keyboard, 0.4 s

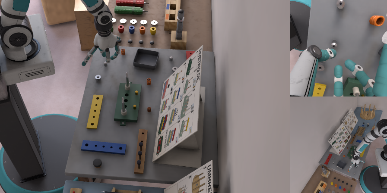R -181 1274 1241, 0 100 0, 74 0 -67, 26, tips 0 -21 147, 112 -37 129, 12 17 146, -13 17 146, -112 -37 129. Base. Camera 1346, 0 79 62, 100 0 0

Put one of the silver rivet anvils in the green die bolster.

> a10 f19 w8 q5
